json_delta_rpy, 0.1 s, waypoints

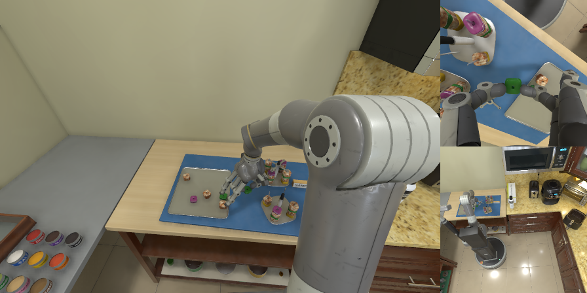R 517 22 126, 0 1 -100, -36 93 0, 25, tips 0 -26 158, 30 105 172, 0 22 160, -30 100 173. Base. Head -2 39. Camera 26 154 753, 78 -3 -63, -4 -100 0

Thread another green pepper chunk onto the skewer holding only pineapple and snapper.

{"arm": {"position": {"x": 5.5, "y": -68.9, "z": 17.2}, "rotation": {"roll": -0.4, "pitch": 0.0, "yaw": 1.6}, "grip": 0.07, "thumb": {"thumb_x": 0.0, "thumb_y": 3.1, "thumb_z": -1.3}, "index": {"index_x": 0.0, "index_y": 6.3, "index_z": -4.6}, "middle": {"middle_x": 0.0, "middle_y": -4.9, "middle_z": -2.0}, "ring": {"ring_x": 0.0, "ring_y": 0.5, "ring_z": -0.3}}, "base": {"forward": 0.7, "left": 0.0, "turn_left": 0.0}}
